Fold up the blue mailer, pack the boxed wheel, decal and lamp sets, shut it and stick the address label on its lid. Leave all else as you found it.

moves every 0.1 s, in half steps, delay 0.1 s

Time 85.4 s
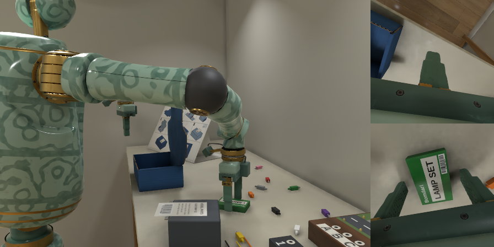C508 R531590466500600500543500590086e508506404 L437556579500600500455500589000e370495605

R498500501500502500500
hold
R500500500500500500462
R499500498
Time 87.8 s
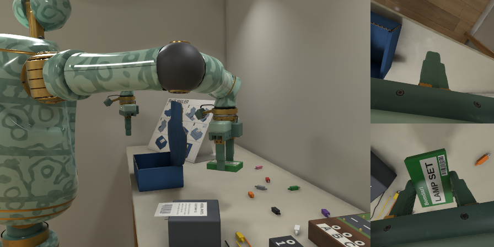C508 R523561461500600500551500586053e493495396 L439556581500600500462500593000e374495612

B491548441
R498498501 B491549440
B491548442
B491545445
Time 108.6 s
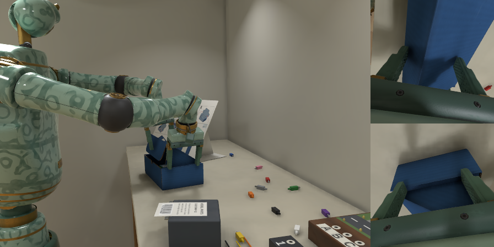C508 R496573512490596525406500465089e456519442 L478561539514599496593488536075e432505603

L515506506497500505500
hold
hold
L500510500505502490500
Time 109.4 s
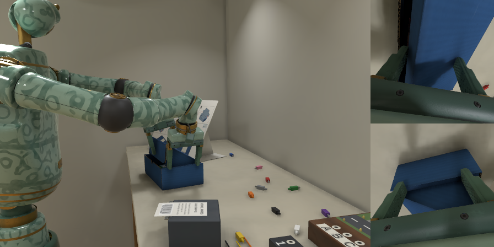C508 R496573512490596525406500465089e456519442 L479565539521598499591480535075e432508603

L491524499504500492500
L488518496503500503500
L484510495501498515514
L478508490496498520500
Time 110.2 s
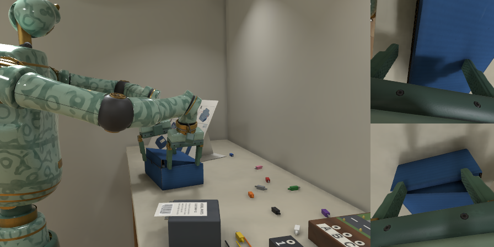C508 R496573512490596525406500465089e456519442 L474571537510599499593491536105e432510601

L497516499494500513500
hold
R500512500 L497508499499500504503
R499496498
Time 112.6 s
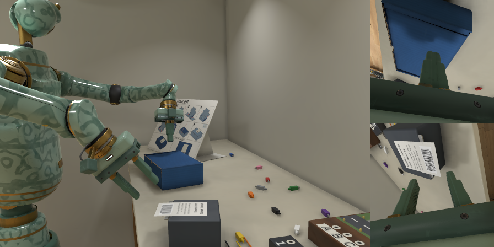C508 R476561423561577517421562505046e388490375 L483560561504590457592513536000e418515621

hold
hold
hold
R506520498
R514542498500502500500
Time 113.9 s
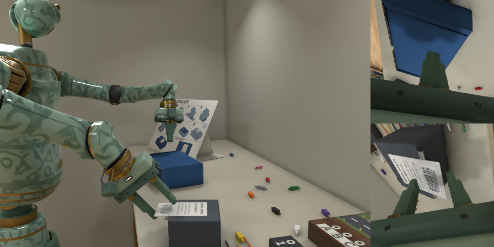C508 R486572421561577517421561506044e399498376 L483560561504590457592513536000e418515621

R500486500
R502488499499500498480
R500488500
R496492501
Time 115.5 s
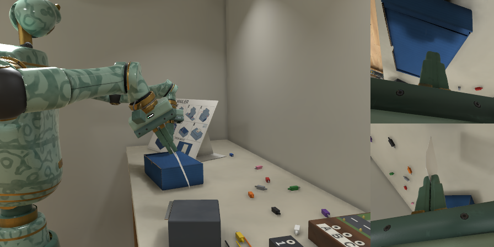C508 R490546455545588518412546492000e424504387 L483560561504590457592513536000e418515621

R493500639502486506500
R491500640503486501500
R492500642507484496500
R492498642509484489500
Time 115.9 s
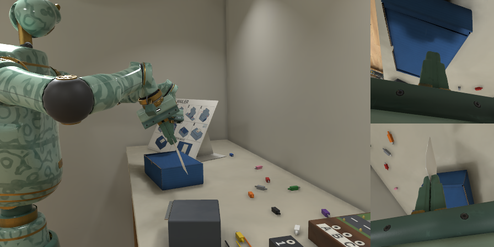C508 R489546486537590523411542482000e444508407 L483560561504590457592513536000e418515621

R491498640510484484500
R491500640511484482500
R492500642512484479500
R493498633511486477500
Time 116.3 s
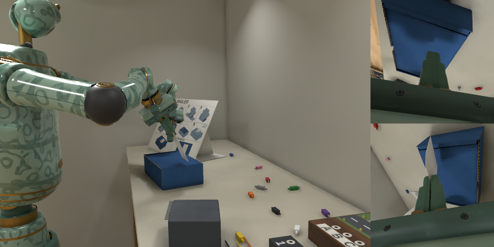C508 R488547518543584533418551474000e455513429 L483560561504590457592513536000e418515621

R495500580508492485500
R497500524
hold
hold
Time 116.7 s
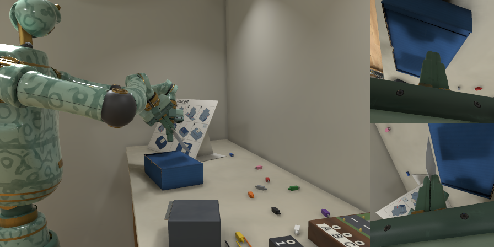C508 R487547537549578540426561472000e457516444 L483560561504590457592513536000e418515621

hold
hold
R500518500502498499500 L504502488
R499536498 L511506477503500501500
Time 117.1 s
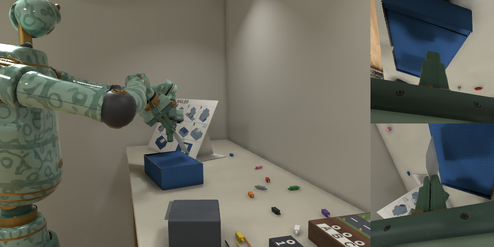C508 R487547536549578540426561472000e457516443 L483560561504590457592513536000e418515621

R487538494 L513508475
R475532487 L513508477503500501500
R468532487 L513508475
R471534488 L513508475503500501500
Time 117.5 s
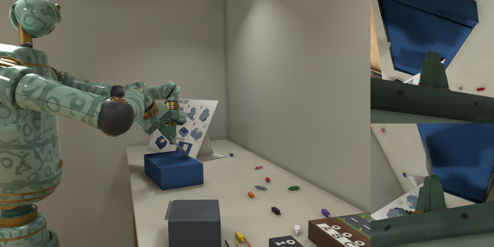C508 R485554535548577541426561472000e455521441 L486562556503591458592514536000e422515616

R478538490 L513508477
R481540494 L513508475502500499500
R485542494 L513506475502500499500
R490540495 L514508472503500501500
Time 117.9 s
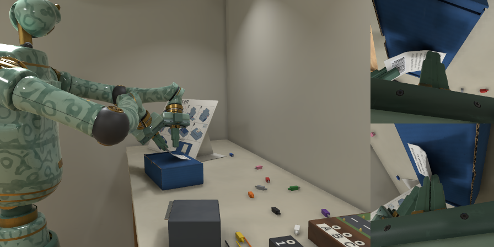C508 R480563533549577541426562472000e453527439 L489564550502591459592514536000e426516611

R495524497 L524520450
L528530432
L518532446
R500498500500500500514 L507526477
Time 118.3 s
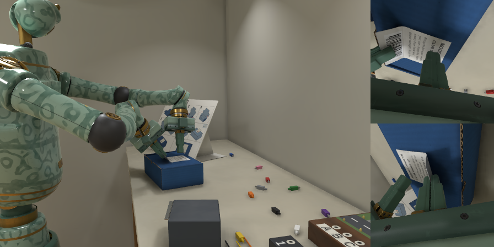C508 R478569533549577541426562472000e451530438 L494568540501592460592515536000e431517599

R503492503 L503514495
R508488506
R507490502
R501494496
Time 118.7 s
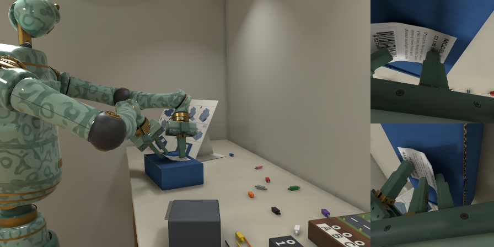C508 R479567533549577541426562472014e452529439 L494571537501592460592515536000e432519596

R491488490499500504500
R486482488496500508504 L499510498
R483480487495500510500
R486478482496500512511 L499508498
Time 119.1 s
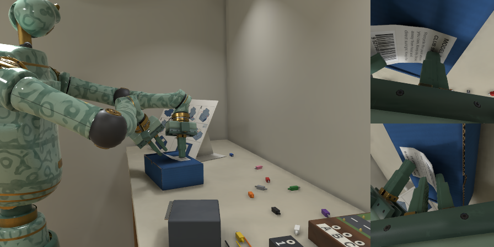C508 R477564532546579540425559471014e452527438 L494571537501592460592514536000e432519596

R501472460493500517500 L499494498
R519466437491500524510 L497480497502500499509
R529466423490498527500 L487474494507500496500
R536468417490498527512 L472482490513502494518
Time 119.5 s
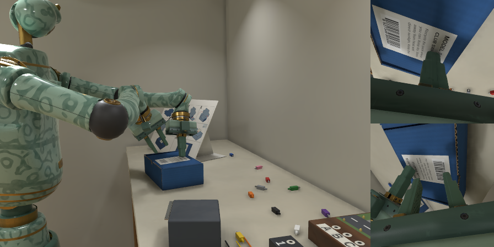C508 R478559523536586536418548469035e454520432 L495569536501592461592514536000e432518596

R548476415492498528500 L464492487516502492500
R557486412496498527513 L461498485520500491510
R562488408495500525500 L461502483522500491500
R554488415495500523500 L461502483521502493500
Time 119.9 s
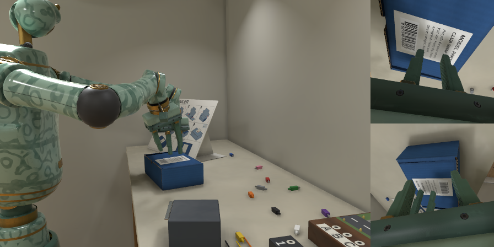C508 R487553504517593533411528465060e451512420 L487567534507596472593504537028e431515600

R534492449498500513500 L476512491511502496500
R511498484499500504500 L491526497
L498530501
L498524501
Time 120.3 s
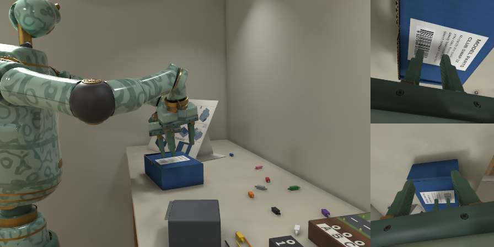C508 R495552492506595531408518465060e450510417 L482570532511598481593497536028e432515599

L497512499
L498508501
R500500500 L497484503501500502500
L493460511501500502508
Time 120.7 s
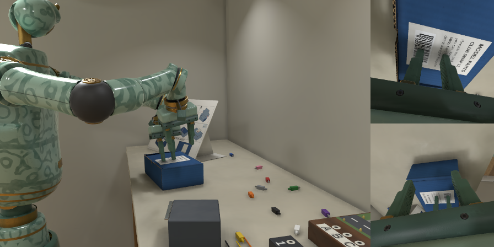C508 R495552492506595531408518465060e450510417 L482572532511598481593496536028e431516599

L481446544501500497500
L466452581501500497516
L458462598499500498500
L458466602501500497508
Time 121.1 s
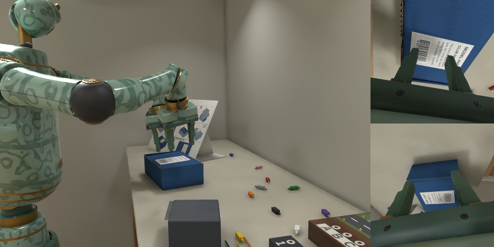C508 R495552492506595531408518465060e450510417 L478563541512598482593495536044e428510609

L458466602
L457466600502500499508
L456466603
L460468595502500499500
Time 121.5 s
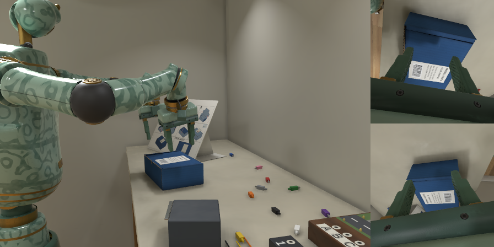C508 R495552492506595531408518465060e450510417 L470555564515597483593492536060e414506628

L473480559
L490492520500500500500
hold
hold
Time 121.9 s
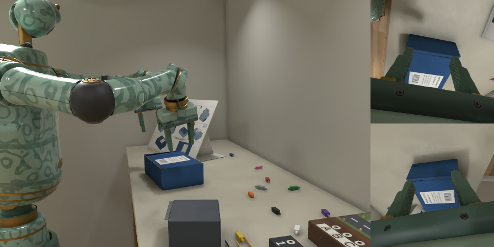C508 R495552492506595531408518465060e450510417 L464551577516597483593491536060e404503637

hold
hold
hold
hold
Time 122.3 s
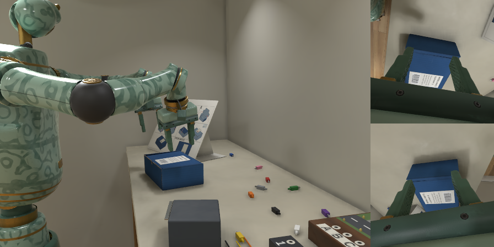C508 R495552492506595531408518465060e450510417 L464551577515597483593492536060e404503637

hold
hold
hold
hold
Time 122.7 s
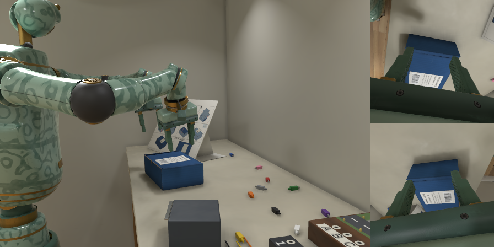C508 R495552492506595531408518465060e450510417 L464551577515597483593492536060e404503637

hold
hold
hold
hold
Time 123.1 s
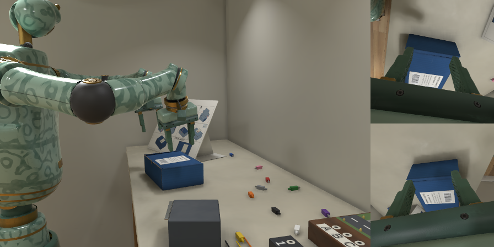C508 R495552492506595531408518465060e450510417 L464551577515597483593492536060e404503637

done
